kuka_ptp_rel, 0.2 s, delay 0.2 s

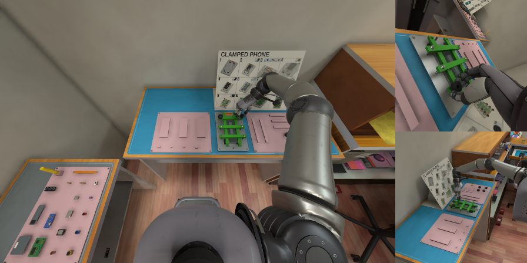R joints 101 27 27 43 -3 -84 -122, 544 -228 57, -4 -2 -100, -34 94 0, 18, tips 12 23 104, 20 54 105, 5 54 105, -9 36 47. Torso joints 831. Base. Head 0 59. Camera 119 -2 603, 51 0 -86, 0 -100 0

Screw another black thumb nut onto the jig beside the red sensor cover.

PTP_REL {A1 9.07, A2 6.20, A3 -4.31, A4 17.00, A5 3.28, A6 20.20, A7 15.44}
GRIP(3.1)
SET_thumb({thumb_x 0.5, thumb_y 2.6, thumb_z -0.2})
SET_index({index_x -0.5, index_y -2.4, index_z -0.2})
